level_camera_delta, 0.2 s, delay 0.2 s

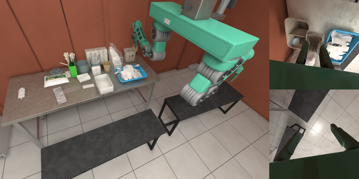R 804 640 827, 3 100 9, 96 0 -27, 104. L 74 750 1456, 0 100 0, 34 0 -94, 29. Base. Camera 988, 7 71 70, 100 -9 0

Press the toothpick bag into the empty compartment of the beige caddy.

R500500500 L477501559500495500499 B500500500
